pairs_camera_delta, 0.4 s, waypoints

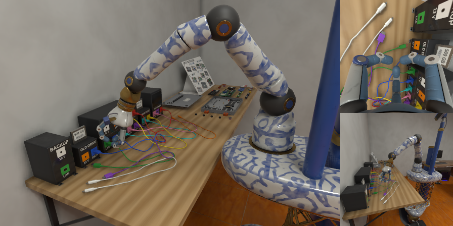R -218 111 833, -41 87 29, -56 -49 67, 18, tips 0 -17 133, 15 8 132, -15 8 132. Base. Camera 494, -4 -94 -34

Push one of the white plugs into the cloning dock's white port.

position x=-27 y=+98 z=-39 rotation rx=-2.1 ry=-10.2 rz=-6.3 grip=+1 thumb thumb_x=+0 thumb_y=-1 thumb_z=+0 index index_x=+0 index_y=+1 index_z=+0 middle middle_x=+0 middle_y=-1 middle_z=+0
